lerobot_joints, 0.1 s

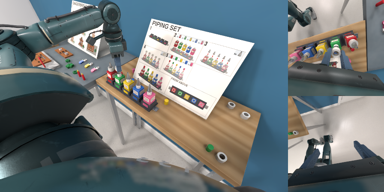R joints 119 80 -82 127 -62 115 -127, 287 -326 242, 0 0 -100, 0 -100 0, 110. L joints 82 86 -72 104 92 -100 169, 376 466 121, 0 1 -100, 49 87 0, 28. Torso joints 362. Base. Camera 89 54 431, 52 47 -72, 67 -75 0
{"right_j1.pos": 119.0, "right_j2.pos": 80.0, "right_j3.pos": -82.2, "right_j4.pos": 126.9, "right_j5.pos": -62.4, "right_j6.pos": 114.9, "right_j7.pos": -126.7, "right_grip.pos": 100, "left_j1.pos": 82.1, "left_j2.pos": 86.4, "left_j3.pos": -72.2, "left_j4.pos": 104.4, "left_j5.pos": 91.7, "left_j6.pos": -99.9, "left_j7.pos": 168.9, "left_grip.pos": 25, "t1.pos": 361.7, "forward.pos": 0.0, "left.pos": 0.0, "turn_left.pos": 0.0}

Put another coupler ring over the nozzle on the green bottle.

{"right_j1.pos": 119.0, "right_j2.pos": 80.0, "right_j3.pos": -82.2, "right_j4.pos": 126.9, "right_j5.pos": -62.4, "right_j6.pos": 114.9, "right_j7.pos": -126.7, "right_grip.pos": 100, "left_j1.pos": 80.3, "left_j2.pos": 86.9, "left_j3.pos": -73.3, "left_j4.pos": 104.9, "left_j5.pos": 91.1, "left_j6.pos": -97.0, "left_j7.pos": 168.7, "left_grip.pos": 20, "t1.pos": 361.7, "forward.pos": 0.0, "left.pos": 0.1, "turn_left.pos": 0.0}
